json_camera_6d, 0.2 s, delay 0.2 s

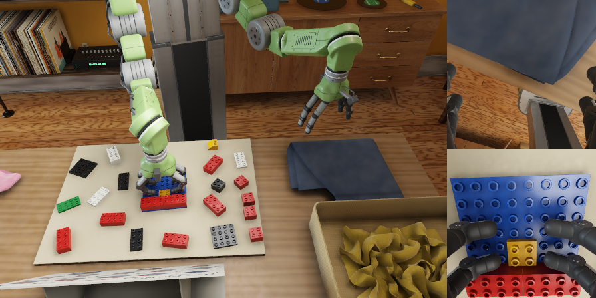R -175 116 1020, 2 67 74, 99 -9 6, 41, tips 18 -29 131, 18 28 131, -18 30 131, -18 -29 130. L 306 -90 1045, 2 71 71, -90 32 -29, 126, tips 18 74 147, 18 -74 147, -18 -74 147, -18 74 147. Base. Camera 824, -2 -71 -71
{"right": {"position": [-0.175, 0.116, 1.020], "rotation": [-0.102, -0.735, 0.670, 0.995, -0.086, 0.057], "gripper": 0.041, "thumb": [0.018, -0.029, 0.131], "index": [0.018, 0.028, 0.131], "middle": [-0.018, 0.030, 0.131], "ring": [-0.018, -0.029, 0.130]}, "left": {"position": [0.306, -0.090, 1.045], "rotation": [0.431, 0.631, -0.645, -0.902, 0.317, -0.293], "gripper": 0.126, "thumb": [0.018, 0.074, 0.147], "index": [0.018, -0.074, 0.147], "middle": [-0.018, -0.074, 0.147], "ring": [-0.018, 0.074, 0.147]}, "base": [0.000, 0.000, 0.000]}

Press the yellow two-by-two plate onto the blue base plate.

{"right": {"position": [-0.201, 0.110, 1.010], "rotation": [-0.098, -0.833, 0.545, 0.989, -0.019, 0.148], "gripper": 0.042, "thumb": [0.018, -0.029, 0.131], "index": [0.018, 0.029, 0.130], "middle": [-0.018, 0.029, 0.131], "ring": [-0.018, -0.029, 0.130]}, "left": {"position": [0.306, -0.090, 1.045], "rotation": [0.431, 0.631, -0.645, -0.902, 0.317, -0.293], "gripper": 0.126, "thumb": [0.018, 0.074, 0.147], "index": [0.018, -0.074, 0.147], "middle": [-0.018, -0.074, 0.147], "ring": [-0.018, 0.074, 0.147]}, "base": [0.000, 0.000, 0.000]}
